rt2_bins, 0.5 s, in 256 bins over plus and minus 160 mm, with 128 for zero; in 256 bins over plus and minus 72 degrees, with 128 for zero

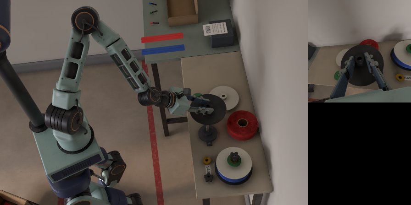R 555 -101 977, 76 -10 -64, -13 -99 -1, 35. Camera 122 -928 2346, 15 56 -81, 90 -41 -12

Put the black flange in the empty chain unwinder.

0 116 111 119 128 128 127 255
